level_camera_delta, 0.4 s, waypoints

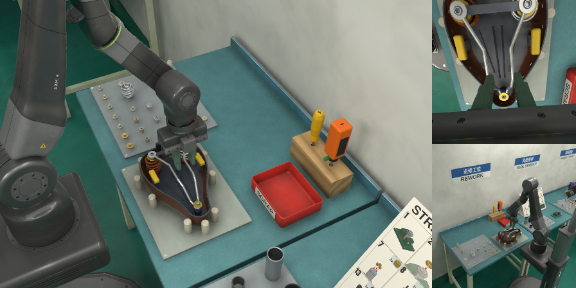R -91 863 780, 0 100 0, 89 0 46, 28. Base. Camera 1002, -1 72 70, 100 1 0

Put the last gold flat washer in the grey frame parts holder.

R530524426499500500500 B500500500
